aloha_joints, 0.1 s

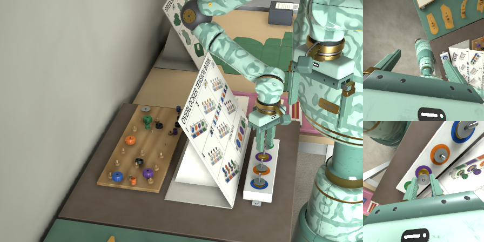R joints 42 52 -120 128 40 -81 36, 109 -220 76, 0 0 -100, 100 -1 0, 31. L joints 115 35 -103 111 -103 102 -139, 389 134 466, 0 0 -100, 0 -100 0, 110. Torso joints 546. Base. Camera 1264 729 1080, -56 -64 -53, -75 66 -1
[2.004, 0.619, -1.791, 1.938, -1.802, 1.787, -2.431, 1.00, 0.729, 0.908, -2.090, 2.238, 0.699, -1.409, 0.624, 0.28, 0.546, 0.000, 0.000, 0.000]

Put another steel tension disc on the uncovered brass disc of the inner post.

[2.004, 0.619, -1.791, 1.938, -1.802, 1.787, -2.431, 1.00, 0.721, 0.899, -2.089, 2.214, 0.689, -1.390, 0.617, 0.20, 0.546, 0.000, 0.000, 0.000]
